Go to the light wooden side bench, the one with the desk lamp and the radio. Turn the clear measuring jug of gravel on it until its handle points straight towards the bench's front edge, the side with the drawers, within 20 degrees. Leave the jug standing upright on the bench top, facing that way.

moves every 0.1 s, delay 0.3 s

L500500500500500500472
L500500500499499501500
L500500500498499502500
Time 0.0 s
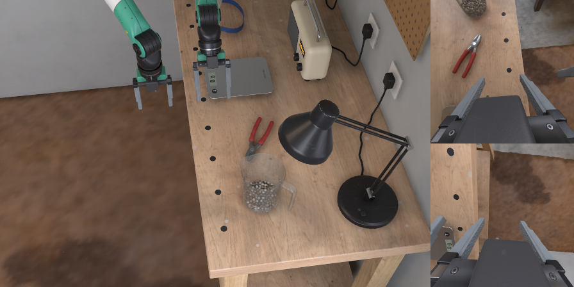C553 R451820528500600500401500487080e423716561 L496819534507588452401500486080e484741619

L501499499493496505500
L502497498486492509500
L504494499479486514500
L506492500474481516500
L511488501471475517500
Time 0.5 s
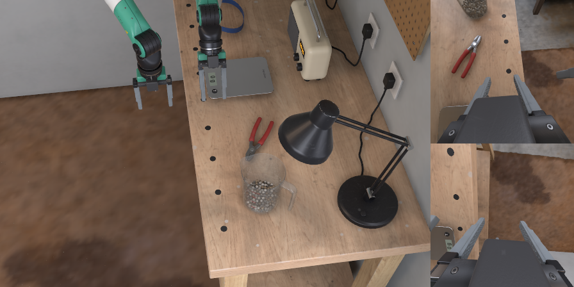C553 R451820528500600500401500487080e423716561 L496819534505586449401497484052e484741620

L515487503471472515500
L518488505476473512500
L516491506483479508500
L511493503489485505500
L508495502492489504500
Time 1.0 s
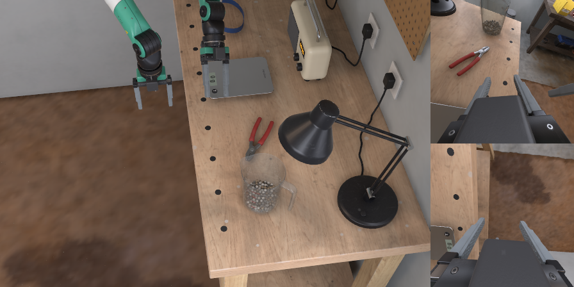C553 R451820528500600500401500487080e423716561 L499815534507564424413467464052e481740628

L508497503495490503500
L508498504496490503500
L508498504496491502500
L507497502496490502500
L511495504494484503500
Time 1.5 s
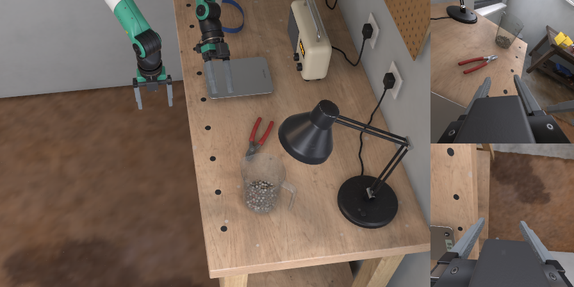C553 R451820528500600500401500487080e423716561 L503813535519554418424455453052e481740631

L519494507493475505500
L527494511493466507500
L531496514496461508500
L531498516500458508500
L527500517503457508500
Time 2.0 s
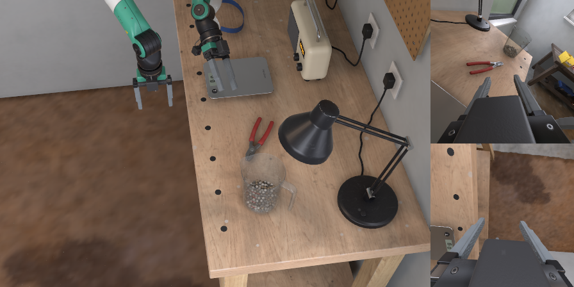C553 R451820528500600500401500487080e423716561 L508811537534548419437447443052e483740632

L522501518506456509500
L517500518508456510500
L513499519510457511500
L509497519512458512500
L505495519513459513500
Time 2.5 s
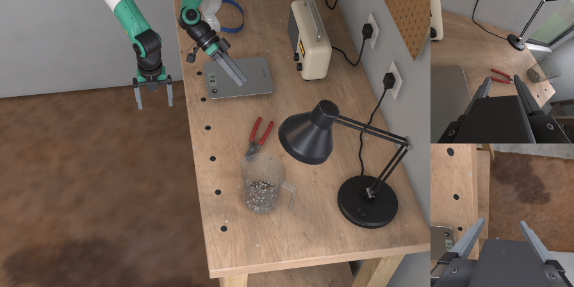C553 R451820528500600500401500487080e423716561 L519810543567553449484443419052e486741624

L503493519514459515500
L500491519515460516500
L498488519517461517500
L495485519518463518500
L492482518518465519500
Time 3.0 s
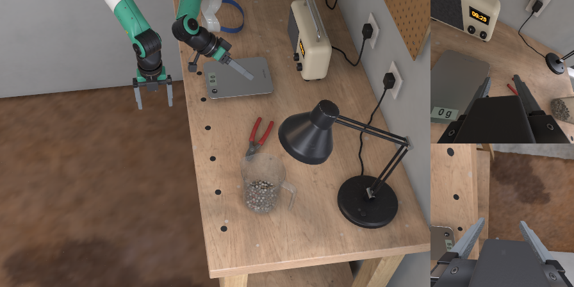C553 R451820528500600500401500487080e423716561 L522809551571570500540459418052e483741607

L491482516517470519500
L492483514514474517500
L494487510510481513500
L496491506507488509500
L498495503
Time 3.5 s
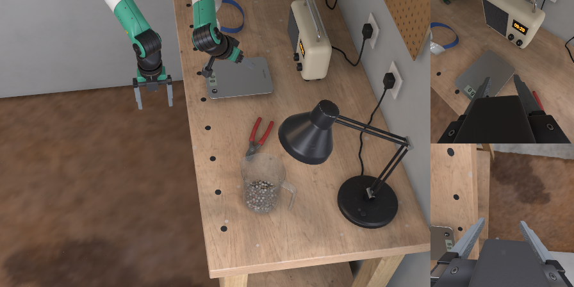C553 R451820528500600500401500487080e423716561 L519804559541579545580492440052e487735587

hold
hold
hold
B500501499
B503506493
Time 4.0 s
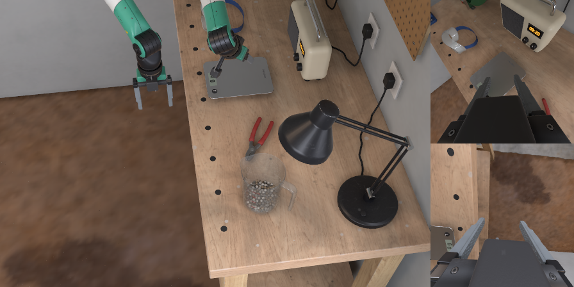C553 R451820528500600500401500487080e423716561 L518801561526579556587505452052e491732580

B507513483
B512523470
B517531459
B522540449
B527546440
B530552431
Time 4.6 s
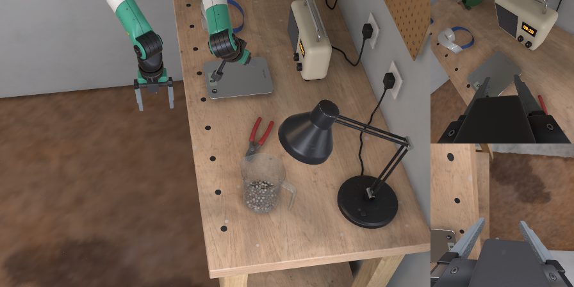C553 R452820526500600500400500491080e426716560 L520801556528579555585505448052e495732576

B533556425
B535560420
B537562417
B538563415
B539563415
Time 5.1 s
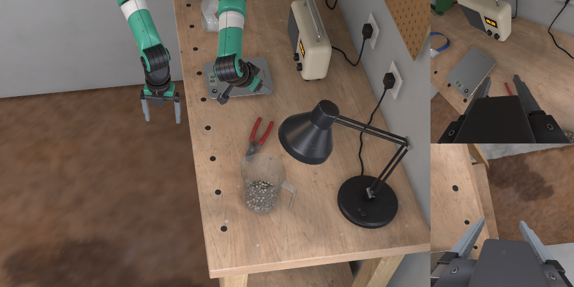C553 R458820514500600500400500510080e440716551 L530801531538579549574505433052e511731553

B538562417
B536560420
B533556425
B530551432
B526545440
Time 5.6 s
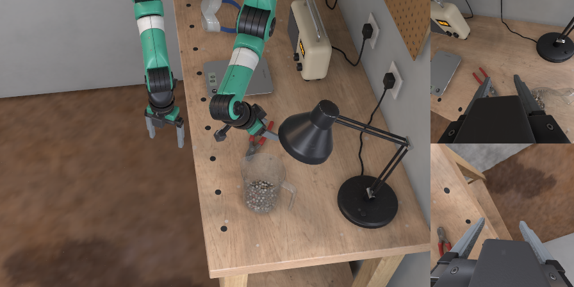C553 R462820493500600500409500541080e455716536 L536801485552578534549505413052e523731516

B521538449
B517531459
B512523470
B507514482
hold
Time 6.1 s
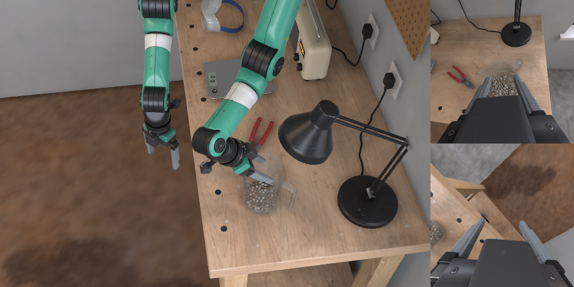C553 R460820477500600500420500561080e463716521 L530801453558579521528505404052e525731486

hold
hold
hold
hold
L502503500
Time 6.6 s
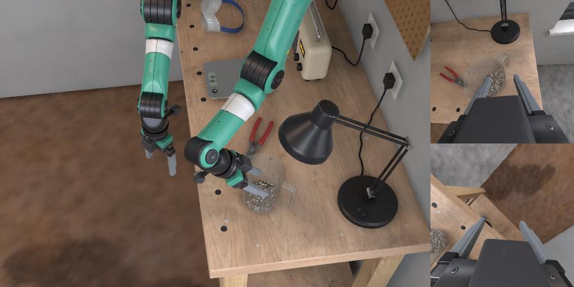C553 R459820474500600500424500565080e465716517 L528801446559579518522505403052e525731479

L504507501
L510516501
L514524502
L518531503500499500500
L519533503
L517530503
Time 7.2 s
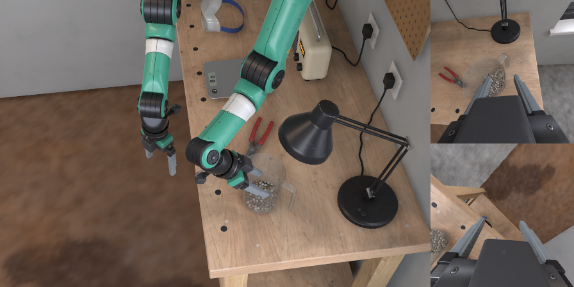C553 R459820474500600500424500565080e465716517 L529803446559579518522505403052e525732479

L515526503
L510518502
L506511501
hold
hold
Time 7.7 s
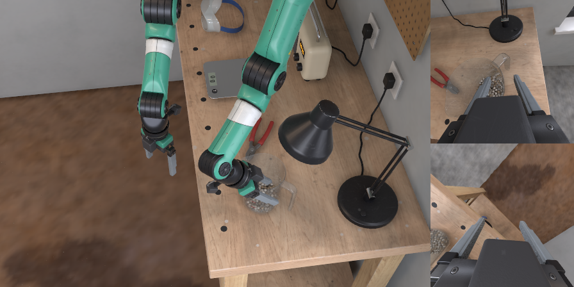C553 R459820474500600500424500565080e465716517 L536814447559578519523505403052e525730475

L500501500
hold
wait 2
L500500500500500500460
L500500500500500500460
L500500500500500500460
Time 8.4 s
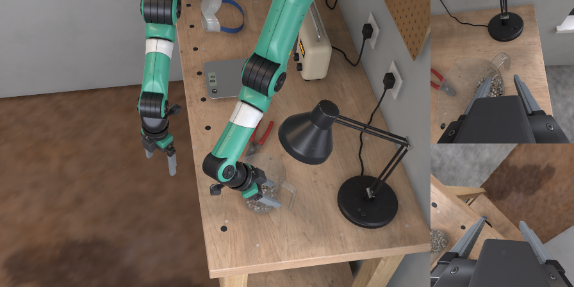C553 R459820474500600500424500565080e465716517 L538817447559579518523505403052e525729474

L500500500500500500466
hold
hold
L500500499
L499499499499501500500
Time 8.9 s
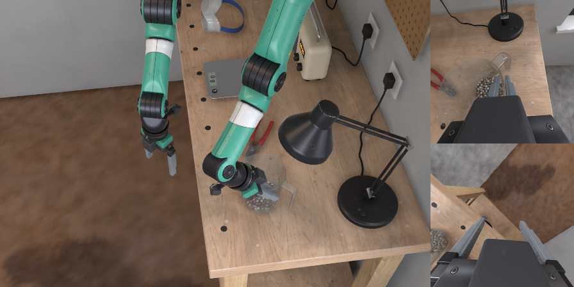C553 R459820474500600500424500565080e465716517 L538817448559579518523505403010e525729474

L497497498499505500500
L495494496499511500500
L491493495500520500500
L487494495501530500500
L482496496501538500500
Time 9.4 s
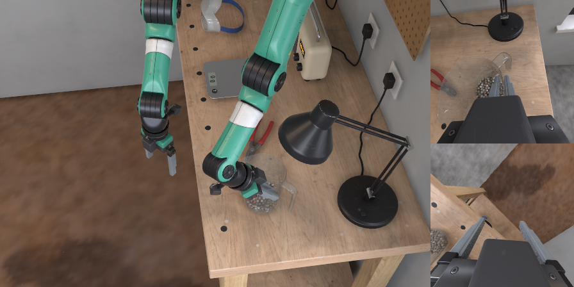C553 R459820474500600500424500565080e465716517 L537817447559579518522506403009e526730475

L479496497501543500500
L478497500501545500500
L478498502501546499500
L478499505501547499500
L478499508501547499500
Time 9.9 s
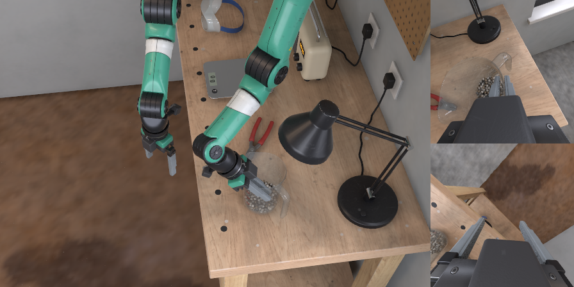C553 R459820474500600500424500565080e465716517 L532815445561579492482504402009e529736488

L479499511501546500500
L481499513501546500500
L483499515501546499500
L485500517501547499500
L487500519500547499500
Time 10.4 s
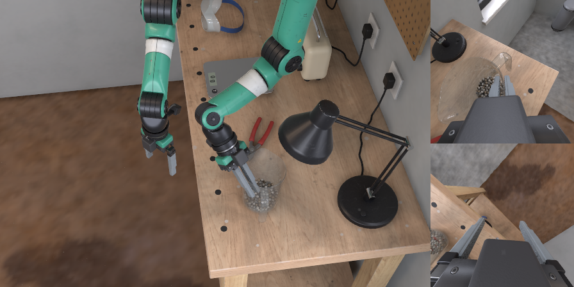C553 R459820474500600500424500565080e465716517 L523815447544579457427505432009e541741504

L489500521500547499500
L492499523500546499500
L495499523501546499500
L498500523501543499500
L501502520501538499500
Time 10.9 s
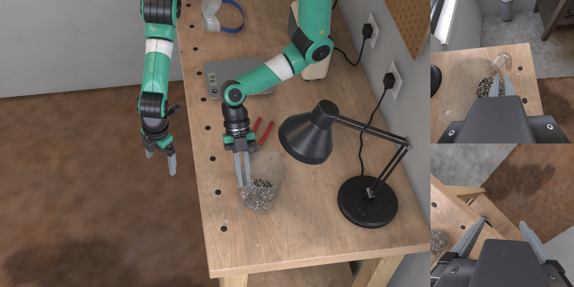C553 R459820474500600500424500565080e465716517 L517815454509578439401504490009e561740513

L501503516500531499500
L502504511499522499500
L501503506499515500500
L502502503499509499500
L501502501499506500500
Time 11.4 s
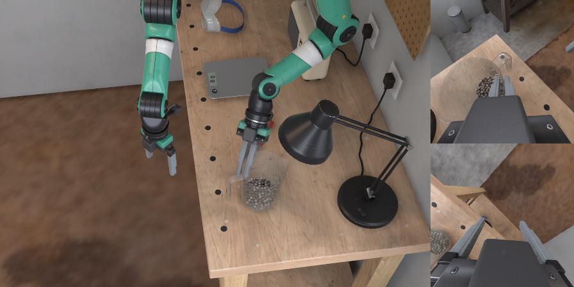C553 R459820474500600500424500565080e465716517 L516816463475579444411504546009e575735525

L501502501
hold
hold
hold
hold
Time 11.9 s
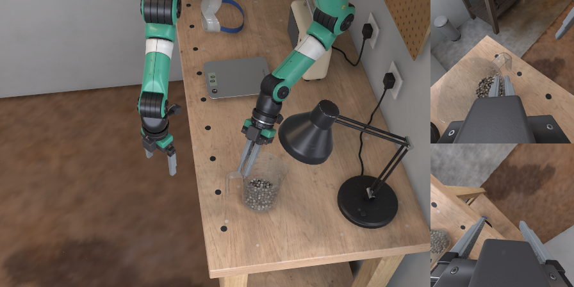C553 R459820474500600500424500565080e465716517 L516817464468579447419506558009e573733531

hold
L499502500500500501540
L499502500500500501540
L499502500500500501540
L499502500500500501540
L499500501500500501540
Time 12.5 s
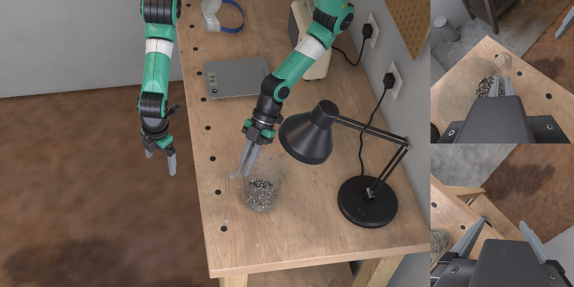C553 R459820474500600500424500565080e465716517 L516817464468579447419506559009e573733531

L500500501500500500540
L500500501500500500527
hold
L500500500
hold
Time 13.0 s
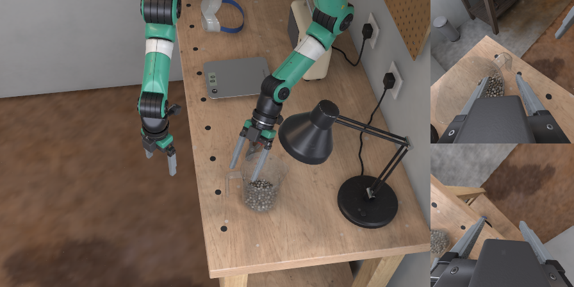C553 R459820474500600500424500565080e465716517 L516817464467578447419505559068e572734531

L500498500
L500495500
L500485500501499499500
L501471500502497498500
L501456500503495498500
L501444501503494498500
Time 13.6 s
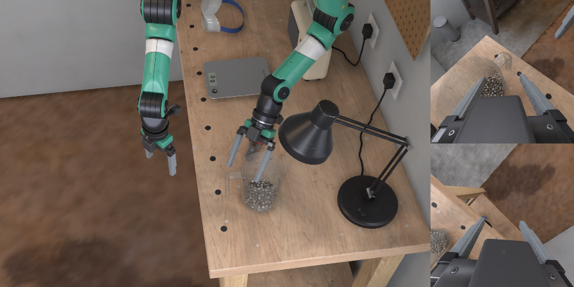C553 R459820474500600500424500565080e465716517 L516817464467579447419505559080e573733531

L501441501503494498500
L501446501503495498500
L501458501
L501473501501498499500
L501485500
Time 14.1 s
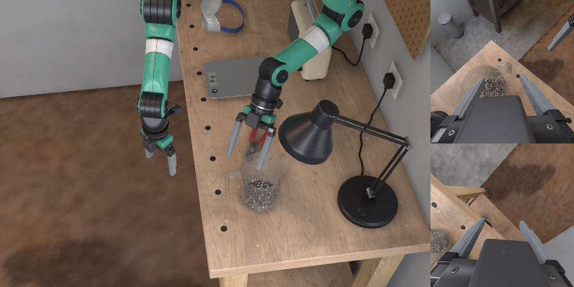C553 R459820474500600500424500565080e465716517 L516801465472581449416506554080e579731532

hold
hold
hold
hold
hold
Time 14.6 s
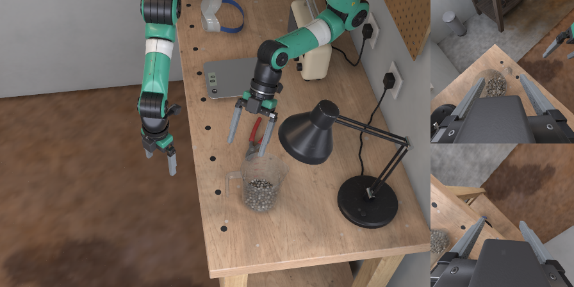C553 R459820474500600500424500565080e465716517 L517789465475582449415506552080e581730531

hold
hold
hold
hold
hold
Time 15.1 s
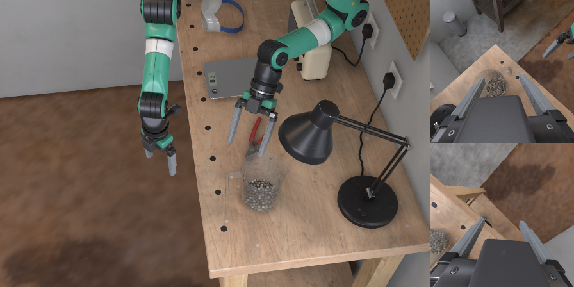C553 R459820474500600500424500565080e465716517 L517789465475582449414506551080e581730531

hold
hold
hold
hold
hold
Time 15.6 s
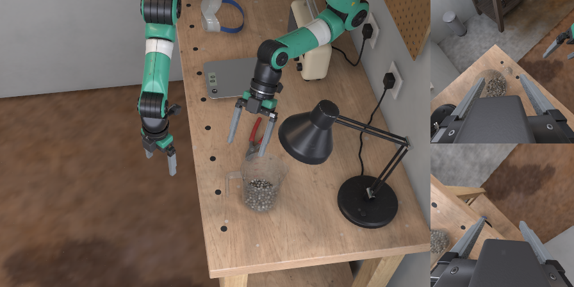C553 R459820474500600500424500565080e465716517 L517789465475582449414506551080e581730531

done
